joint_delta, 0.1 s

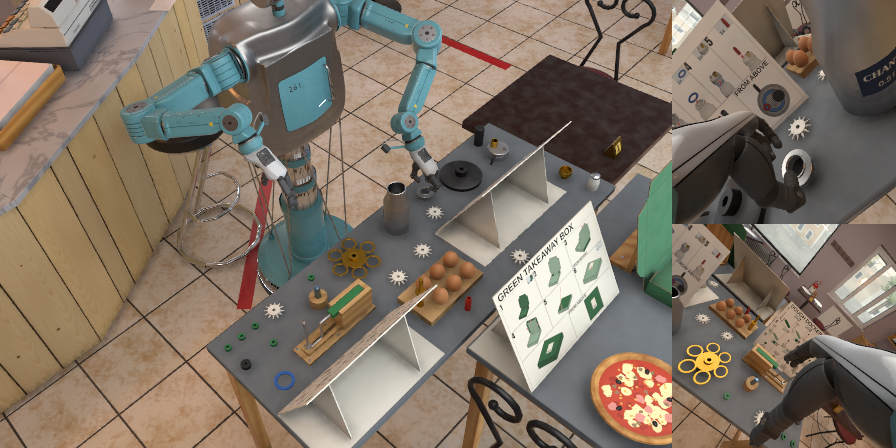R joints 124 82 -107 118 78 -69 38, 451 -378 332, 0 0 -100, 100 1 0, 96, tips 15 -12 123, 21 106 124, 4 106 125. L joints 84 26 -117 92 34 -55 96, 527 120 46, 0 0 -100, -100 0 0, 25, tips 16 -19 106, 17 -74 107, 6 -44 74. Torso joints 399. Base. Camera 1479 -1021 1486, -53 42 -73, 68 73 -7

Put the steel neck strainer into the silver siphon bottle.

L494497500489504502498501t500501500i500500500m500500500
